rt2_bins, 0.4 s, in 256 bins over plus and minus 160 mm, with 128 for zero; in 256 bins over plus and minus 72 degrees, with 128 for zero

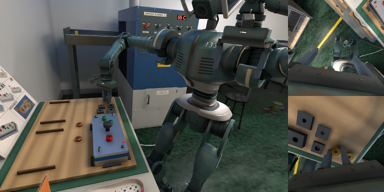R 302 -393 32, 0 0 -100, 17 -99 0, 27. L 215 193 334, 0 0 -100, 0 -100 0, 110. Base. Camera 772 347 444, -66 -63 -40, -71 70 6

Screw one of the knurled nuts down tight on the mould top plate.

0 129 129 147 128 128 130 255 128 128 128 128 128 128 0 128 128 128
